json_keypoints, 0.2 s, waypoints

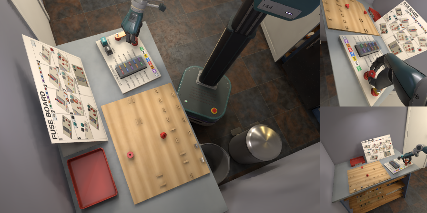R 186 -484 63, 0 1 -100, 99 -16 0, 21, tips 15 29 124, 23 65 124, 6 65 124, -10 42 56, -22 42 51. Base. Camera 796 -244 1045, -32 -2 -95, -31 95 8
{"arm": {"points": [185.5, -485.4, 183.3, 165.6, -480.5, 63.3, 205.7, -486.9, 63.3], "thumb": [14.6, 29.2, 123.5], "index": [23.1, 64.7, 124.3], "middle": [5.9, 64.9, 124.4], "ring": [-9.9, 42.0, 56.2], "little": [-21.8, 41.9, 51.3]}, "base": [0.0, 0.0, 0.000]}

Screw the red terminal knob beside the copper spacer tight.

{"arm": {"points": [185.2, -484.6, 183.2, 174.9, -477.1, 63.1, 197.0, -492.0, 63.3], "thumb": [16.1, 40.6, 120.4], "index": [22.5, 61.2, 123.5], "middle": [5.9, 59.1, 122.5], "ring": [-10.7, 42.6, 55.5], "little": [-21.5, 41.9, 51.2]}, "base": [-0.4, 0.0, 0.000]}
